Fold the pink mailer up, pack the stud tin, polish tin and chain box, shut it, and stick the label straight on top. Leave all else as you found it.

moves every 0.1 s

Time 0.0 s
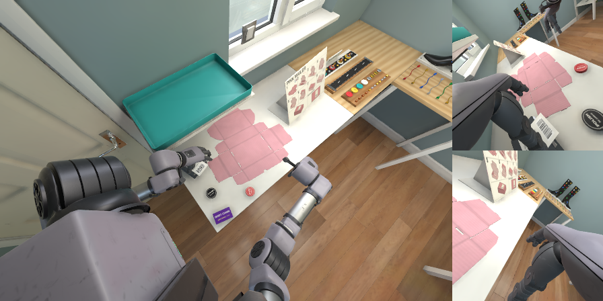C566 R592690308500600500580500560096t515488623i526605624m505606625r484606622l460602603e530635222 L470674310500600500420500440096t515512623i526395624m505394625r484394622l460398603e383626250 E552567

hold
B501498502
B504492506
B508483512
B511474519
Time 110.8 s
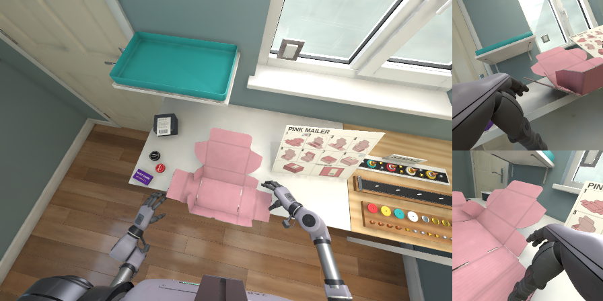C569 R555698265457590505481486597096t515488623i526605624m505606625r484606622l460602603e587640164 L427707254543576548484559421096t515512623i526395624m505394625r484394622l461400604e411628161 E507569

R499517520499517498500 L502504512495497500500
R491516516498516497500 L500501503
R484515513498514498500
R480512512499511498500
R478510506
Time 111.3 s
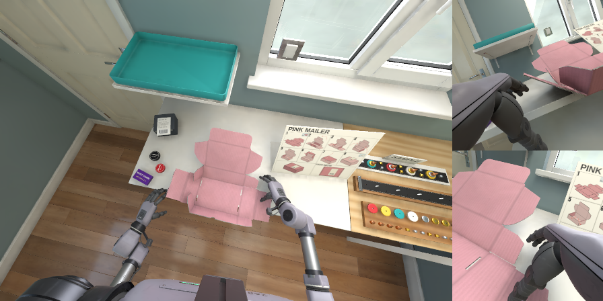C569 R550708276463592514512490599096t515488623i526605624m505606625r484606622l460602603e573646168 L428708258541579545486554417096t515512623i526394624m505394625r484394622l460398603e411629162 E507569

R480506500500502499500
R486506496
R492506494
R496507495
R498506498500499501500
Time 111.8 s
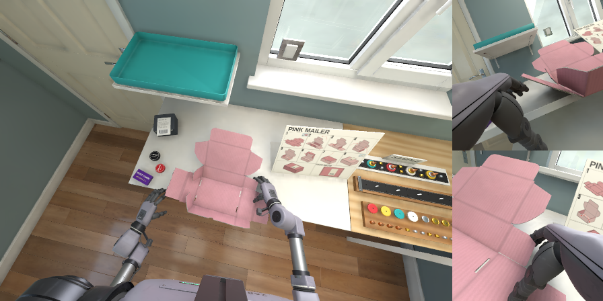C569 R543711274465592515514489598096t515488623i526606624m505606625r484606622l460602603e565647167 L428708258541579545486554417096t515512623i526394624m505394625r484394622l460398603e411629162 E507569

R500502500504499502500
R499499498508499502500
R498497496511497504500t500502501
R499497495513496506500t500502501
R500499496513495507500t500502501
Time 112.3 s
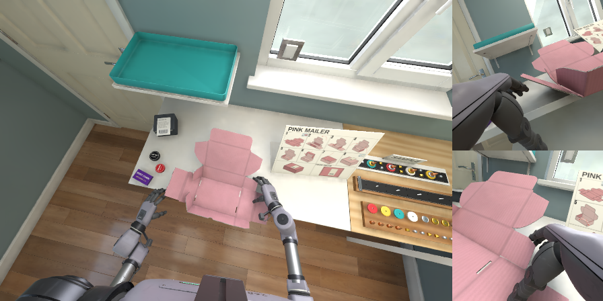C569 R543709274457587525510477597096t516487623i526605624m505606625r484606622l460602603e561646164 L428708258541579545486554417096t515512623i526394624m505394625r484394622l460398603e411629162 E507569

R499500498511492508500t499502501
R498501499508490510500
R497502500506489511500
R496503501505488512500t496503501
R496503501504487511500
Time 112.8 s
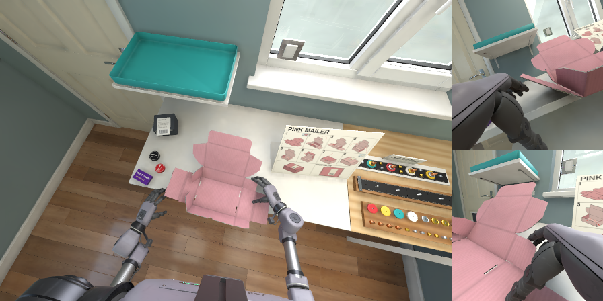C569 R541708274436573524498467594096t518487623i526606624m505606625r484606622l460602603e563648170 L428708258541579545486554417096t515512623i526394624m505394625r484394622l460398603e411629162 E507569

R495503501502486508500t495503501
R493503501502485506500t494504501i500498501
R492503501502484504500t493504500i500496501
R492504500501483501500i499495502
R491504499501484497500t492505501i499494502
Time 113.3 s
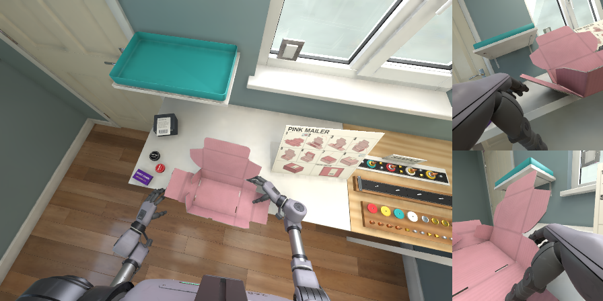C569 R538708273425566504475466591096t519487623i526604625m505606625r484606622l460602603e569651182 L428708258541579545486554417096t515512623i526394624m505394625r484394622l460398603e411629162 E507569

R490505499502484494500t491505501i499495501
R489505499503485491500t490505501i500496501
R490505498504488489500t489504500i500498500
R492505497504490491500t487504500i500497501
R494505497504491494500t486504500
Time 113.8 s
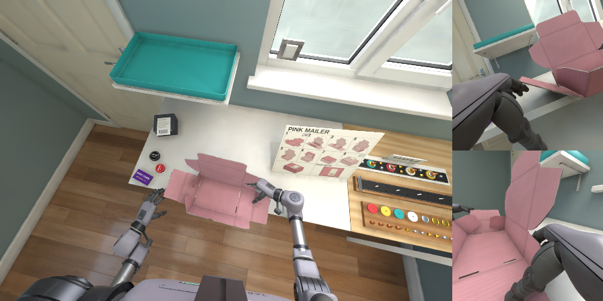C569 R534709272437577488450472582096t520488623i525600626m505606625r484606622l460602603e570651188 L428708258541579545486554417096t515512623i526394624m505394625r484394622l460398603e411629162 E507569

R496505498504494497500t485504500
Rt484504500
R500505499503498500500i500497501
Rt483504500
R500505499t482504499
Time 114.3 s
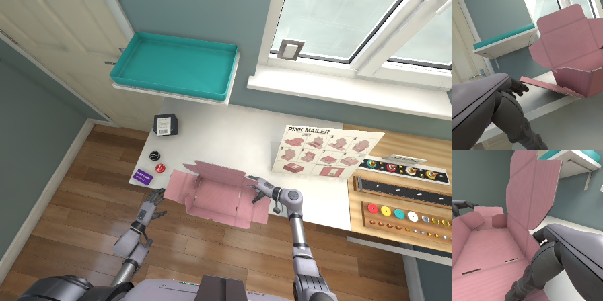C569 R533709272440579486446473580096t519488623i525600626m505606625r484606622l460602603e570651188 L428708258541579545486554417096t515512623i526394624m505394625r484394622l460398603e411629162 E507569

hold
Ri500497500
Rt483503499i500498500
hold
Ri500497501
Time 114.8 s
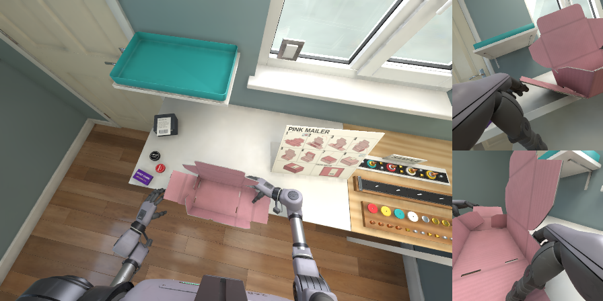C569 R533709272440579486446474580096t518488623i525599626m505606625r484606622l460602603e570651188 L428708258541579545486554417096t515512623i526394624m505394625r484394622l460398603e411629162 E507569

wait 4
Ri500498500
hold
hold
hold
Ri500497501
Rt483503498
Ri500496501
Ri499495501
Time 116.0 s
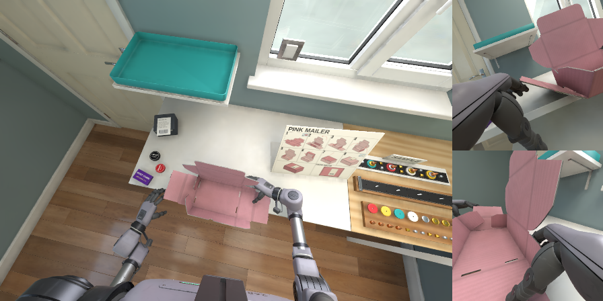C569 R533709272441579486446474580096t518487622i525599626m505606625r484606622l460602603e570651188 L428708258541579545486554417096t515512623i526394624m505394625r484394622l460398603e411629162 E507569

hold
hold
R500507499504497501500t483504500
R500508498504495501500i499495501
R500508498
Ri499495501
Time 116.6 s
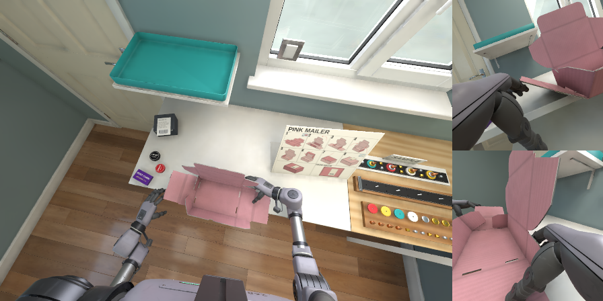C569 R533709272441579484444474579096t519487623i525598626m505606625r484606622l460602603e570651189 L428708258541579545486554417096t515512623i526394624m505394625r484394622l460398603e411629162 E507569

Rt482504499i499494501
hold
Ri499495501
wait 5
Ri499494501
hold
Rt483504499
hold
Ri499494501
Rt483505499
hold
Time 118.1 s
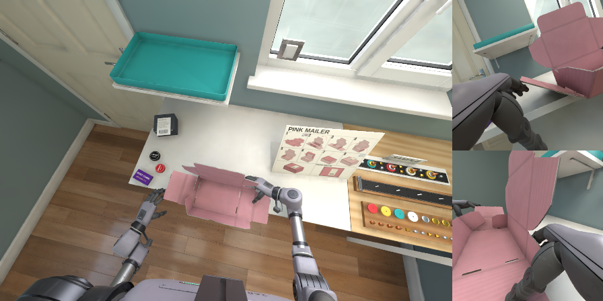C569 R533709272441579484444474579096t519487623i525597626m505606625r484606622l460602603e570651189 L428708258541579545486554417096t515512623i526394624m505394625r484394622l460398603e411629162 E507569

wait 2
Rt483506500
hold
Rt483506499
Rt483506499
Rt483507499
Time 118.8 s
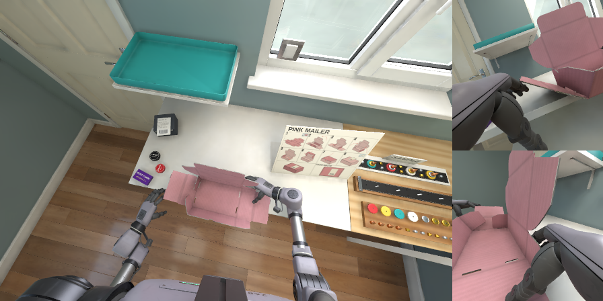C569 R533709272441579484444474579096t518487622i525598626m505606625r484606622l460602603e570651189 L428708258541579545486554417096t515512623i526394624m505394625r484394622l460398603e411629162 E507569

hold
Rt483508500
hold
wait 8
L506496497499500500500
L514491494497500501500
